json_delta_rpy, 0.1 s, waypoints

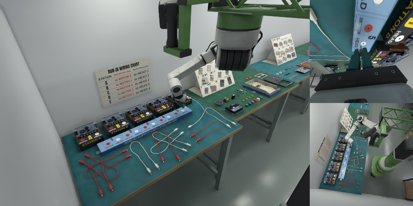R 747 -122 97, 16 -42 -89, 93 36 0, 12. Base. Camera -83 594 812, 73 -43 -53, -54 -84 -5

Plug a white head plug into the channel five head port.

{"arm": {"position": {"x": 10.6, "y": -9.2, "z": -9.0}, "rotation": {"roll": -9.5, "pitch": -3.5, "yaw": 3.5}, "grip": 0.00}, "base": {"forward": 0.5, "left": -0.3, "turn_left": -0.1}}
